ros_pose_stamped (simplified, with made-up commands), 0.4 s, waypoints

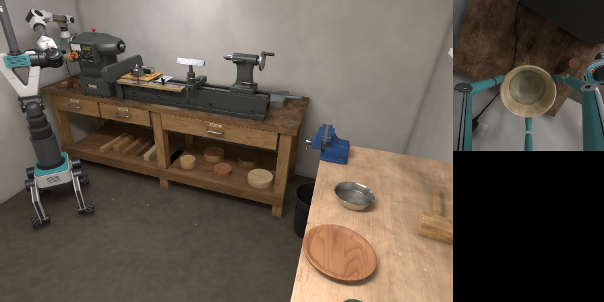R 703 -308 231, 0 0 -100, -66 75 0, 110, tips 0 -63 199, 53 30 200, -52 30 200. Base. Camera -2338 -330 903, 77 -38 -51, -44 -90 1
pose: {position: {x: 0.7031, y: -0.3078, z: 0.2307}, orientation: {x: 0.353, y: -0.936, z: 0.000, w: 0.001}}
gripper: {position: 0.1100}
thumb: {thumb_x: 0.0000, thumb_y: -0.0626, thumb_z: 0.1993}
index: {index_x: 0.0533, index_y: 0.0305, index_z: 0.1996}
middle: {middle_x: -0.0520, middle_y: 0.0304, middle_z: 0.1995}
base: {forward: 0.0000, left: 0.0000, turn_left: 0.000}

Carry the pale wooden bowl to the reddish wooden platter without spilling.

pose: {position: {x: 0.7017, y: -0.3068, z: 0.2328}, orientation: {x: 0.353, y: -0.936, z: 0.001, w: 0.000}}
gripper: {position: 0.0952}
thumb: {thumb_x: 0.0000, thumb_y: -0.0526, thumb_z: 0.1995}
index: {index_x: 0.0399, index_y: 0.0210, index_z: 0.1995}
middle: {middle_x: -0.0390, middle_y: 0.0222, middle_z: 0.1991}
base: {forward: -0.0401, left: 0.0262, turn_left: 0.000}
